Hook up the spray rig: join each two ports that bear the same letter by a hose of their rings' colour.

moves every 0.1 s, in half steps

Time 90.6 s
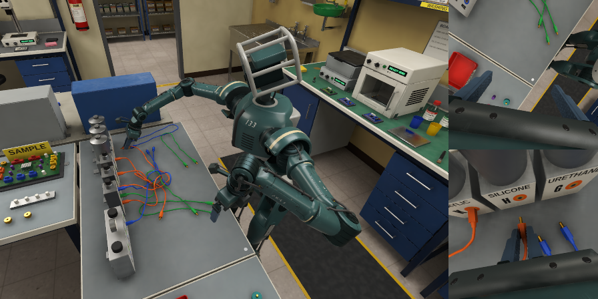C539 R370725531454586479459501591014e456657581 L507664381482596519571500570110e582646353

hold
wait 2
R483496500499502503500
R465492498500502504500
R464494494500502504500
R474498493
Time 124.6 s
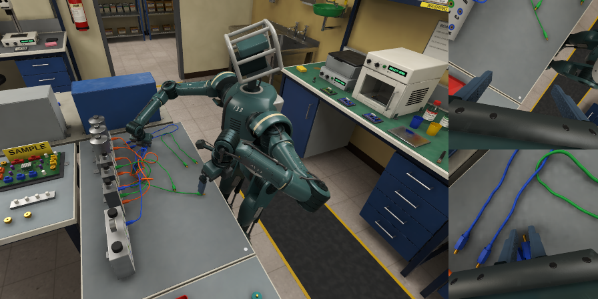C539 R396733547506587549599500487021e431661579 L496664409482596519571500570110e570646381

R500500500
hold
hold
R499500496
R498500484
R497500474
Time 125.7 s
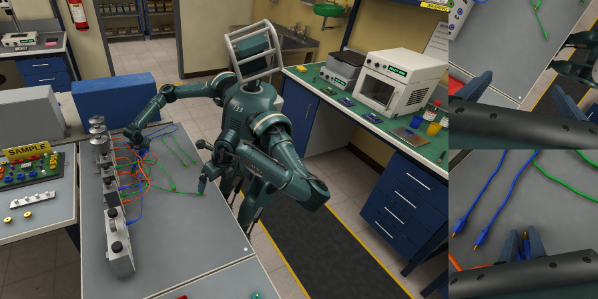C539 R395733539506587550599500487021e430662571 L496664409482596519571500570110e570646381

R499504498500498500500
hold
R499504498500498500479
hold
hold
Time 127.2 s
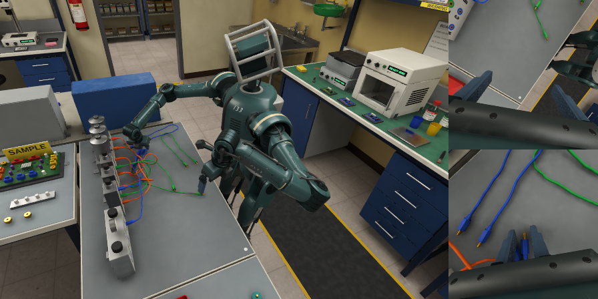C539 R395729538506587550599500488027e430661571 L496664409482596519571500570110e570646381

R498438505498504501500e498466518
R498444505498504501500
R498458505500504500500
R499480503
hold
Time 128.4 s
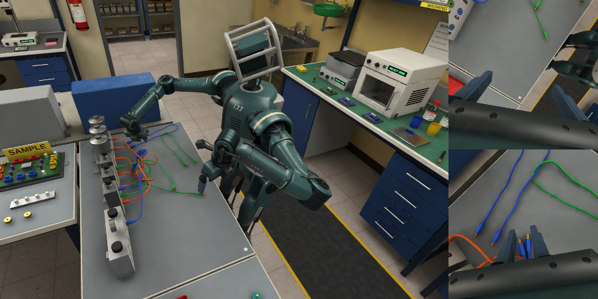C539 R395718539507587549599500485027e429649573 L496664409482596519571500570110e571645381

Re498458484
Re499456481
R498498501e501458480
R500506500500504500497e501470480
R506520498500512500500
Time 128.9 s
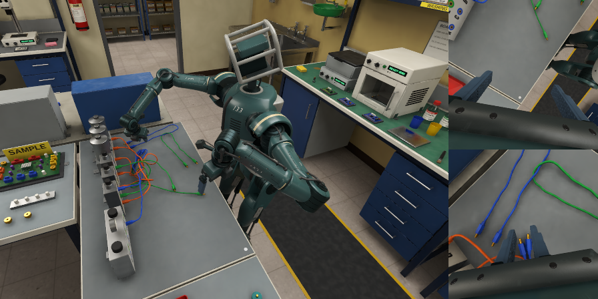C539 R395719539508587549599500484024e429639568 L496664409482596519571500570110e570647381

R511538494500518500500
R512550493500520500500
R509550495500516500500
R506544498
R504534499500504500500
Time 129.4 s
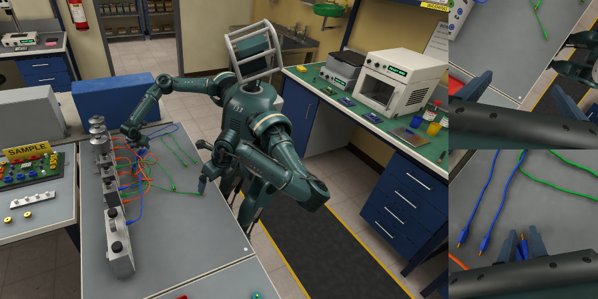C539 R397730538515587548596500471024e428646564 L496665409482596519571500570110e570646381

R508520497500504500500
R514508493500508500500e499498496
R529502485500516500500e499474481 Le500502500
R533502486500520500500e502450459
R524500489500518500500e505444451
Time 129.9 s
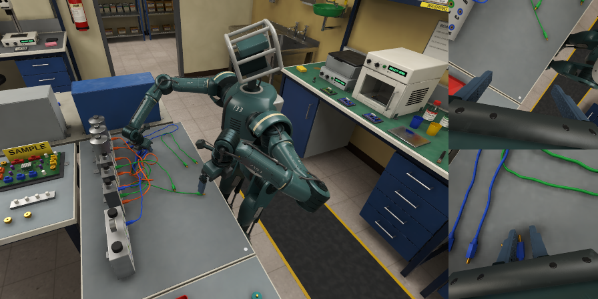C539 R402733536520586546592500461024e428643559 L496664409482596519571500570110e570647381

R509498497500514500500e506462464
R496498501498510501500
R489500504498508501500
R492500503500504500500
hold
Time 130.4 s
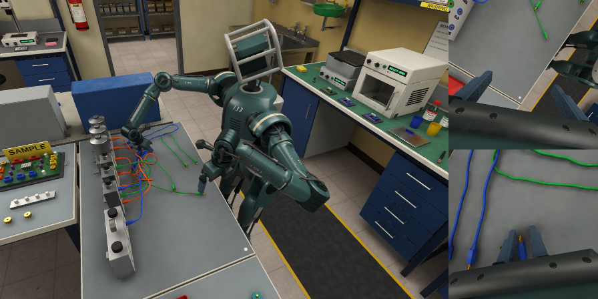C539 R402733536524587544588500453024e429639555 L496664409482596519571500570110e570647381

hold
hold
hold
hold
hold
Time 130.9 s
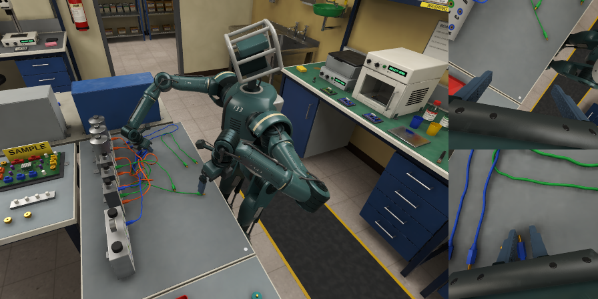C539 R402733535523587544588500453024e429639555 L496664409482596519571500570110e570647381

hold
hold
hold
R496500500500504500476
R490500497500506500500e498514501
Re499512503
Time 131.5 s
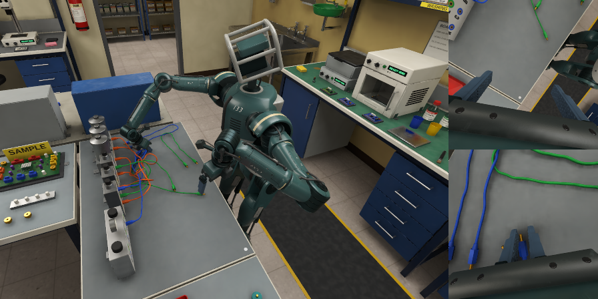C539 R401733535524587543587500451014e429640555 L496664409482596519571500570110e570647381

R498500501
R506500511500498500500
R511498524500496500500
R516498543500494500500e502472529
R520496554500492500500e503472542
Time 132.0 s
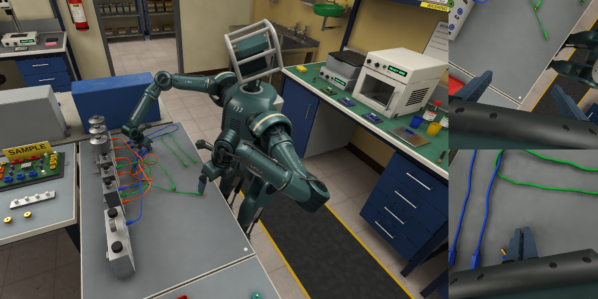C539 R403732540523587544588500453004e429638559 L496664409482596519571500570110e570647381

R522494560499490498500e506474556
R522496560499490498500e506486562
R520496554501490497500e507490555
R512498534
hold
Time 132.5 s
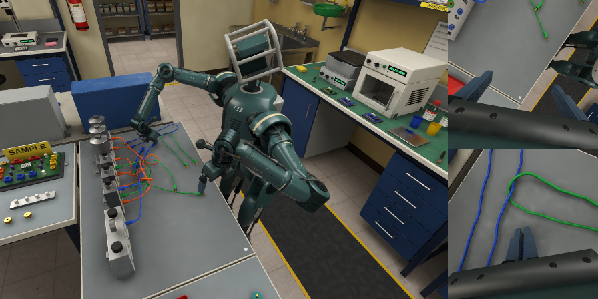C539 R408731553521587546592499461004e430634572 L496664409482596519571500570110e570647381

R501500502500500500500
R500500500
hold
hold
hold
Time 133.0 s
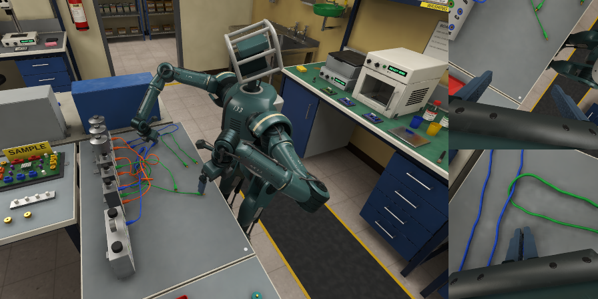C539 R408731553521587546592499461004e430633572 L496664409482596519571500570110e570647381

hold
R498502494500496500500
R496506489501494502500e497508492
R494506485501492502500e495516493
R494506485501492502524e497516497
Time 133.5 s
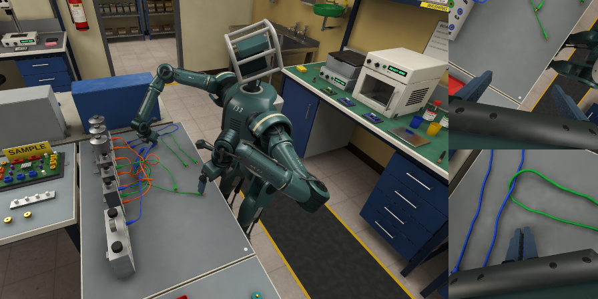C539 R407732551518587547593500464004e430635571 L496664409482596519571500570110e570647381

hold
hold
hold
hold
hold
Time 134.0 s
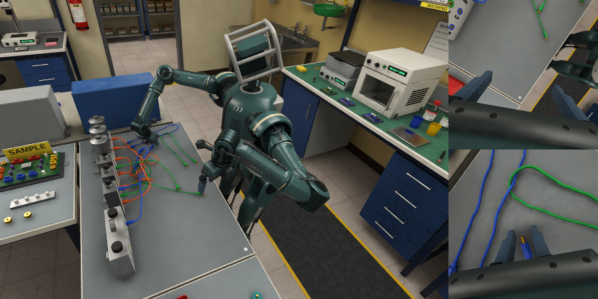C539 R407733550517587547594500466028e430636571 L496664409482596519571500570110e570647381

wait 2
R496500489500494500500
R492502479500490500500e498508490
R489502470500486500500e496520489
R486502469500484500500e495524487
R488504474500486500500e497522491
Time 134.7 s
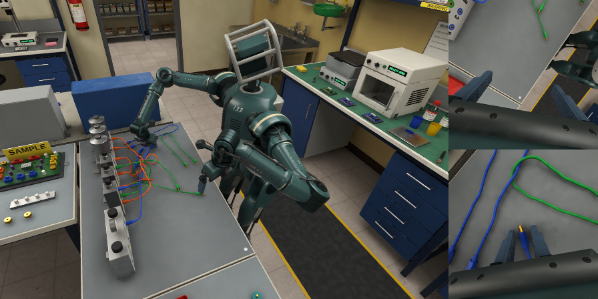C539 R405733545512587548597500475028e429639569 L496664409482596519571500570110e570647381

R494506483500490500500e499516496
R497506492
hold
hold
R499504498498500501471
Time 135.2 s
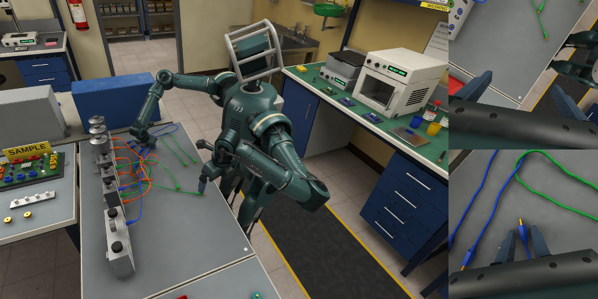C539 R404733543510586549598500479029e429641568 L496664409482596519571500570110e570647381

hold
hold
R498504501500502500500
hold
hold
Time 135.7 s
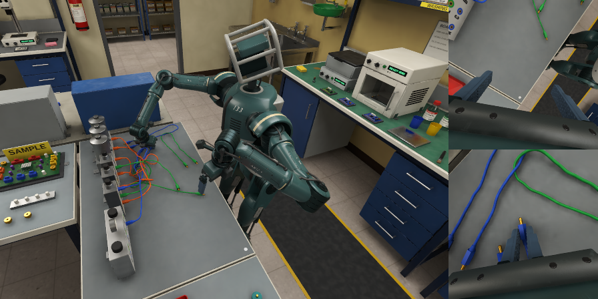C539 R404733543511587549598500479013e429642568 L496665409482596519571500570110e570647381

hold
R500490500e501500508
R502474499500498500500e502502523 Le503498503
R510450498500492500500e505494537
R522434496500482500500e507478538
R541424491500468500500
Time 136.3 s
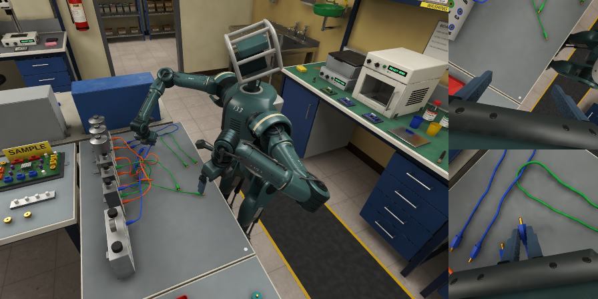C539 R406724542507587549599500485013e430640574 L496665409482596519571500570110e570647381

R557422487499454498500
R567428484501442497500
R567436480501436497500
R562448471502434499500e510458503
R551458466500434500500e508462493
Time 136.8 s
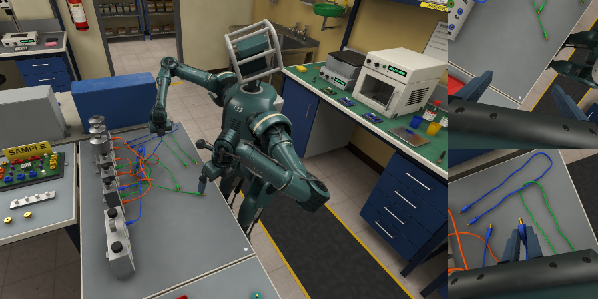C539 R422706537481587546593500536013e433628580 L496664409482596519571500570110e570646381

R538472458499434498500e505472485
R525484452501434497500e501482478
R508492446501434497500e499488475
R494494436499432498500e499490479
R477494427497432499500e499494481
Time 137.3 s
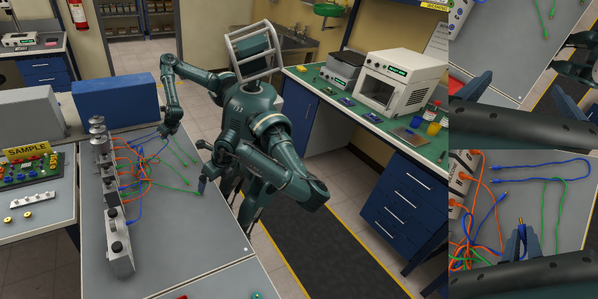C539 R427702524459587528555500583013e433623575 L496664409482596519571500570110e570646381

R462494420498432501500e498496484
R447496415500432500500e498500484
R437496410500434500500e496504484
R428496407500436500500e496506482
R423496407498436501500e494510485
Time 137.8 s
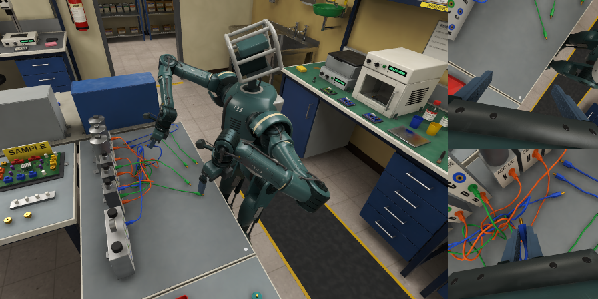C539 R413700502450587500499499600013e433623570 L496664409482596519571500570110e570646381

R423500411497442499500e493516481
R423502419498450501500e492520473
R433508435500464500500
R445514454500478500500
R462516473500490500500
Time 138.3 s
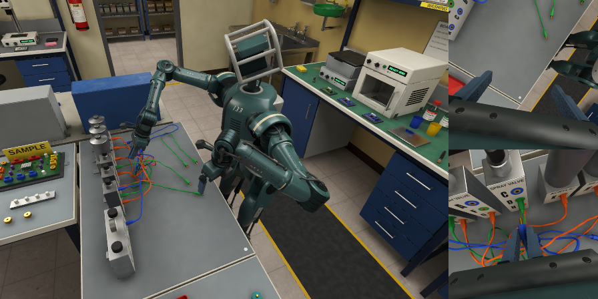C539 R395702483454587481461500592013e431628563 L496665409482596519571500570110e570647381

R476512487
R490506495498500501500
hold
hold
hold
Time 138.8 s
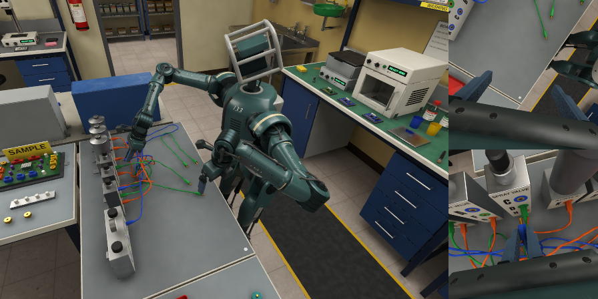C539 R392703481454586479459500591013e430630561 L496664409482596519571500570110e570647381

hold
R480500499500502500500
R461500499500504500500
R462500495
R472500493
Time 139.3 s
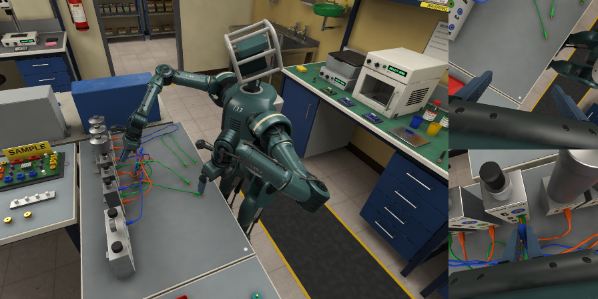C539 R386703480454587480461500592013e430631560 L496664409482596519571500570110e570647381

R479498491e500498483
R482500492
R479500491
R478502491
R468504488496498508500
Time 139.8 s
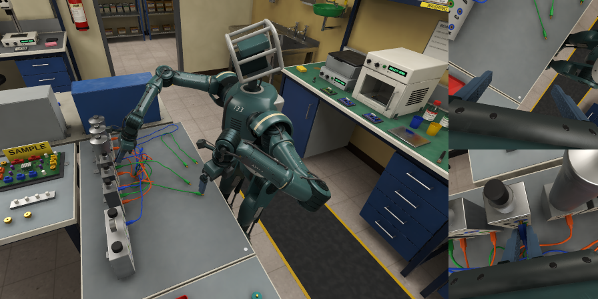C539 R382703478454587480461500592013e430632556 L496664409482596519571500570110e570646381

R465506487494498513500
R465502487500502500500
R460498485506506487500
R463502486501504497500
R466504489492498518500
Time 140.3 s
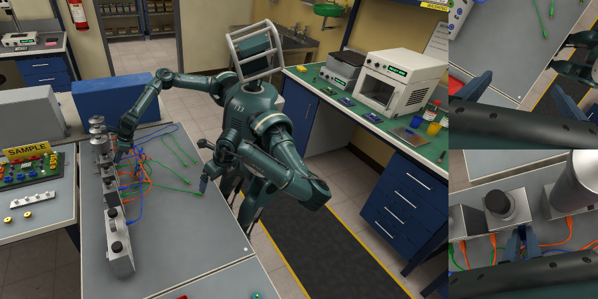C539 R381703478458589483462499592012e430634553 L497664409481596519571500570110e570646381

R481504494491498516500
R496502501495500508500e501488515
R499502503497500503500
hold
R498502501
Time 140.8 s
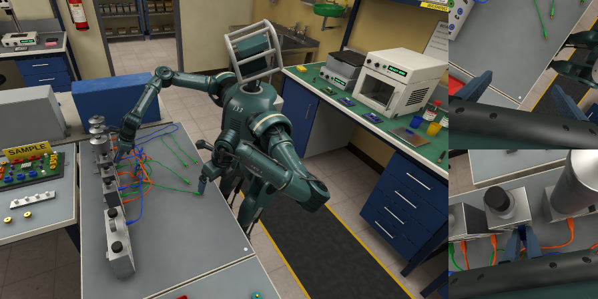C539 R381703478455587480461500592012e430632556 L496664409482596519571500570110e570647381

hold
R498502501501500502515
hold
R500500500500500500500
hold
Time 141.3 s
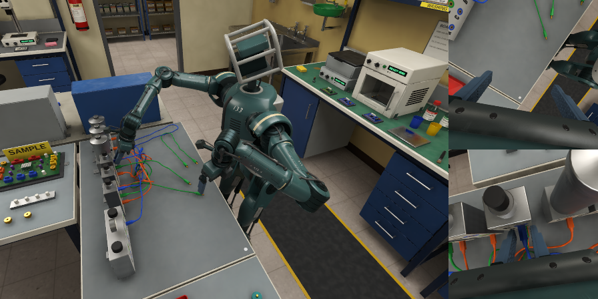C539 R381703478455587480461500592027e430632556 L496664409482596519571500570110e570647381

R500496500
R505488502
R512476504
R525460510
R540452517
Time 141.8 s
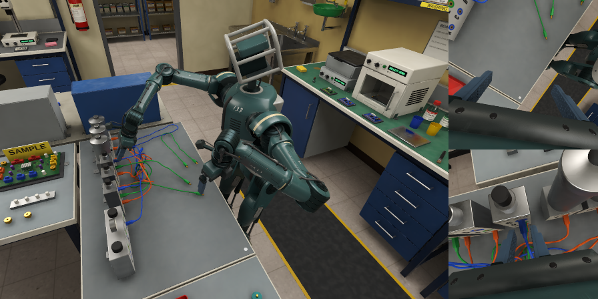C539 R384697480455587480461500592027e430629558 L496665409482596519571500570110e570646381

R558456525e511460541
R571472529e511466541
R564486528e510474533
R546496521
R523500511
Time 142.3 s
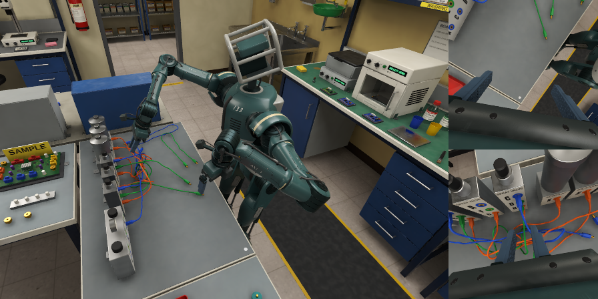C539 R399691486454587480460500592027e433621567 L496665409482596519571500570110e570646381

hold
R500502500
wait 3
B500501500
B500505500
B500512500
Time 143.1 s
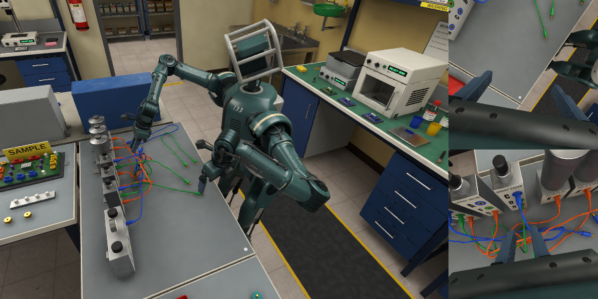C539 R399692486455587480460500592027e433621567 L496664408482597519571500570110e570646380

B500518500
B500523500
B500528500
B500532499
B500535499
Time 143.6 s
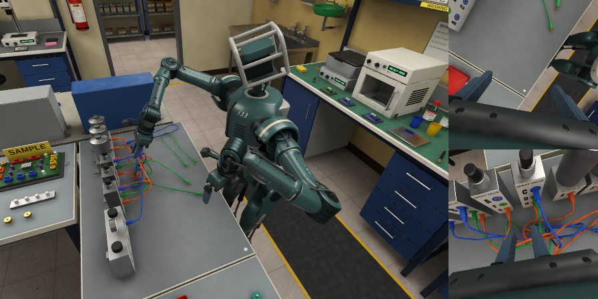C539 R404692474455587480461500592027e438621556 L501664397482597519571500570110e575646369

B500536500
B500537500
B500536500
B500535500
B500532500
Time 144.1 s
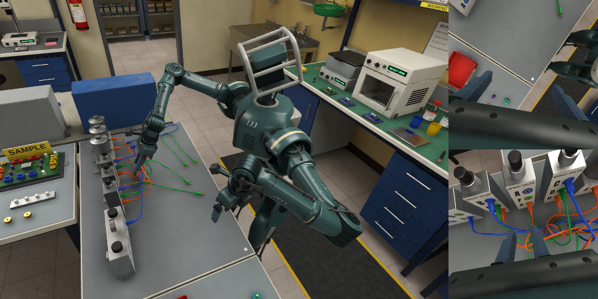C539 R412692457455587481461500592027e446621538 L509665379482596519571500570110e583646351

B500529500
B500524500
B500519500
B500513500
B500507500
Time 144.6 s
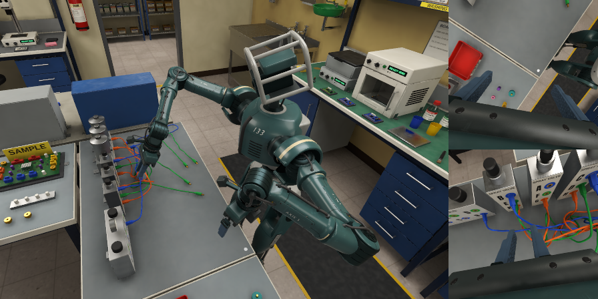C539 R417692446455587481461500592027e451621527 L514665368482596519571500570110e588646340

hold
hold
hold
hold
hold
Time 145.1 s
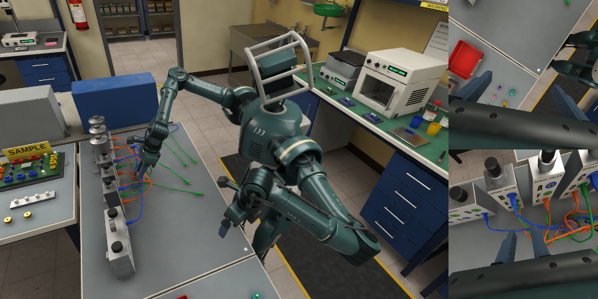C539 R417692446455587480461500592027e451621527 L514664368482596519571500570110e588646340

R509504501500490500500
R520508501500476500500
R532516501500458500500
R546520502500444500500
R555524503499434498500e505516547
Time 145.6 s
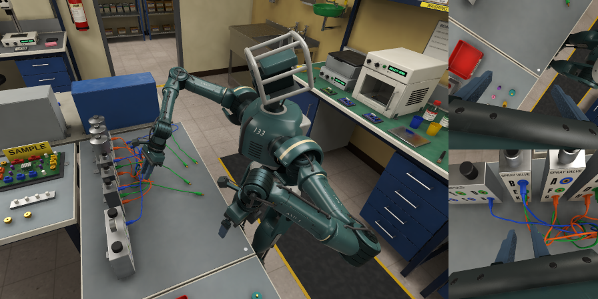C539 R423695446461587469437500578027e451624534 L514664368482596519571500570110e588646340

R559524504499430498500
R562526505500428500500
R563526504500428500500
R564526506499428498500
R562524507499428498500e501526521
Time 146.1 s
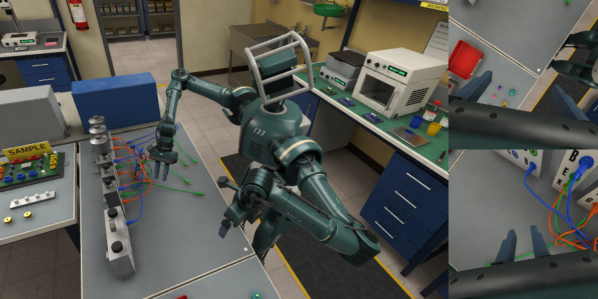C539 R439701447488587452403500525027e452630544 L514664368482596519571500570110e588646340

R563526509500428500500e499526515
R564526511500426500500e497530510
R562526513500426500500e496536506
R562526513500426500500e493532494
R562526513500426500500
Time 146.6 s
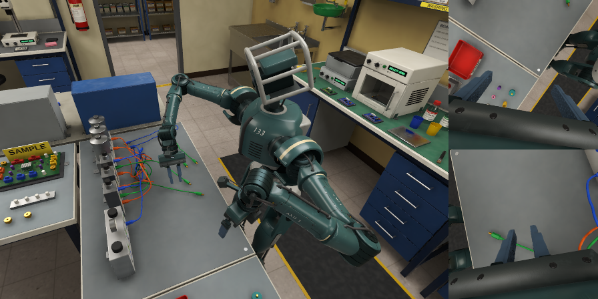C539 R456708450520587454408500461027e451638546 L514665368482596519571500570110e588646340

R562526513500426500500
R561528516499428498500
R559532517499428498500e488522468
R557538517500430500500
R552542515500436500500
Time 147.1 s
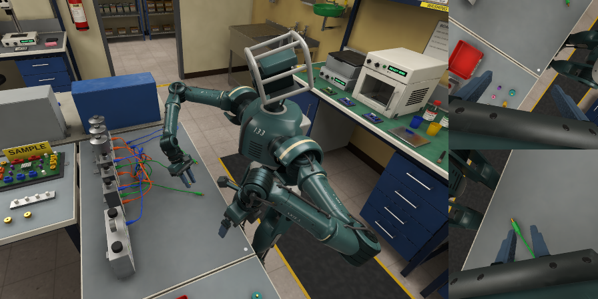C539 R471716454544587476451500413027e449645539 L514664368482596519571500570110e588646340

R538536511500450500500
R524526508500466500500
R512514504500484500500
hold
hold
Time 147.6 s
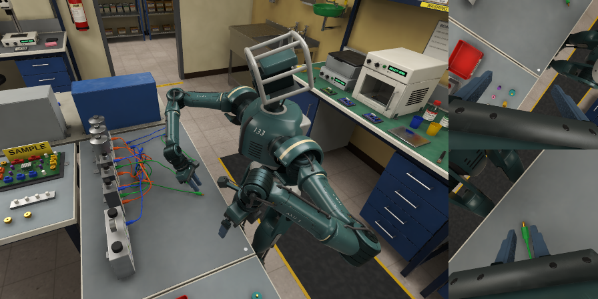C539 R478722456549587488476501403027e447649533 L514664368482596519571500570110e588646340

hold
R500516500498502501496
R501532502498504501500
R501544504e500520496
R501546502500504500500e500516494
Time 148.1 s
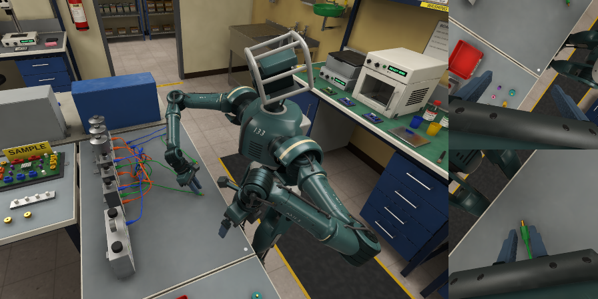C539 R478729456548587487474500404023e447652533 L514665368482596519571500570110e588646340

R500540500
R500528500
R502514499
hold
R500508500500500500477
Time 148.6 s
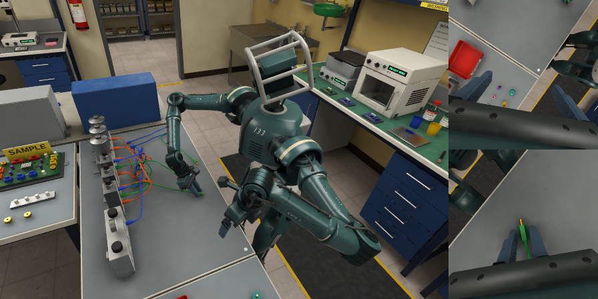C539 R478733456548587486473499404023e448655532 L514664368482596519571500570110e588646340

hold
hold
hold
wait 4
R500490500
R497470499500502500500
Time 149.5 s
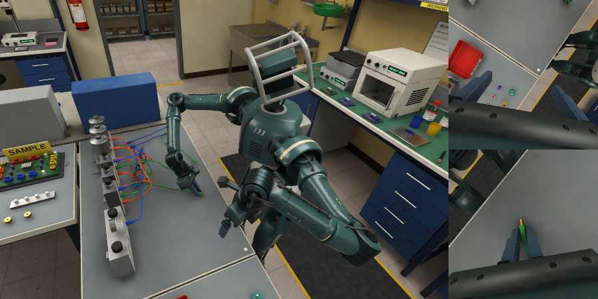C539 R478732456548587486473500404014e448654532 L514665368482596519571500570110e588646340

R493442492498510501500
R486424484498522501500e501458521
R473416472500540500500e503452520
R461418459501556497500e504452518
R455426453499566498500
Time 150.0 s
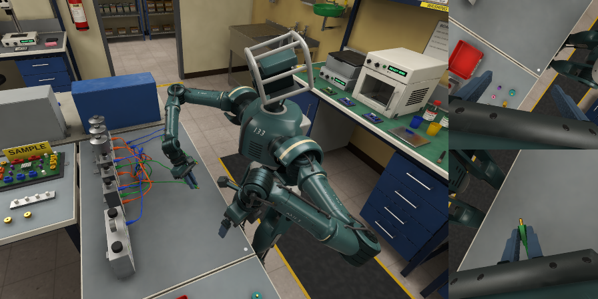C539 R472714451542586473448499415014e448644537 L514664368482596519571500570110e588646340

R452436450500570500500
R450450450500572500500
R450466450500572500500e503454490
R449480453500572500500
R449488453500570500500
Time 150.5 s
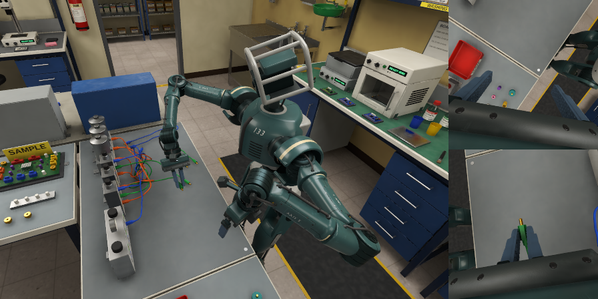C539 R460702438518586453407499463014e449633536 L514664368482596519571500570110e588646340

R447494455500572500500
R445494456500572500500e504452447
R446494458500572500500
R448494457500572500500
R449494459500574500500
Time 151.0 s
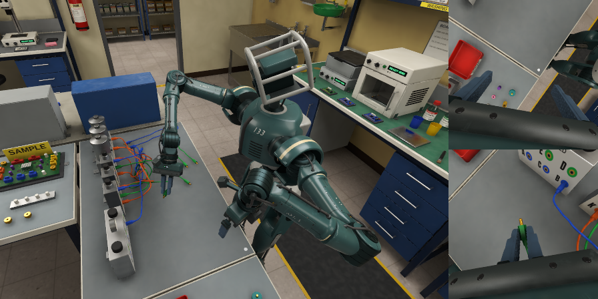C539 R446701426487586451403500525014e450623522 L514664368482596519571500570110e588646340

R449494461500574500500
R449502461498574501500e511492421
R450512463498572501500e513502414
R451530465500568500500e512518412
R452544467500562500500
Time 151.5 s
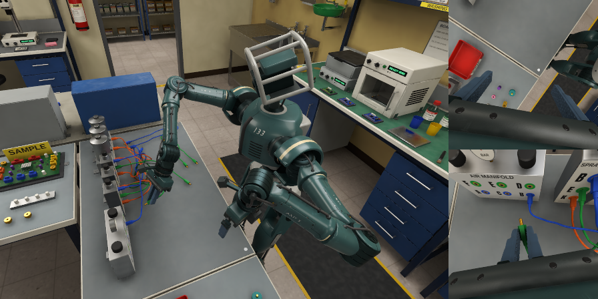C539 R433703416461586469438500579014e453623501 L514664368482596519571500570110e588646340

R453548470498548501500
R457542475498532501500
R467530485
R478518491500504500500
hold
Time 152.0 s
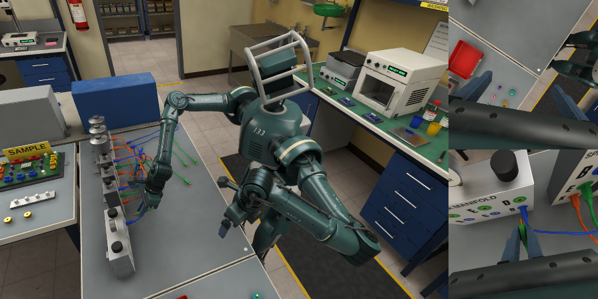C539 R423712410454586479460501592014e454633489 L514664368482596519571500570110e588646340

R497502499
hold
hold
R482500498499500503500
R466498495
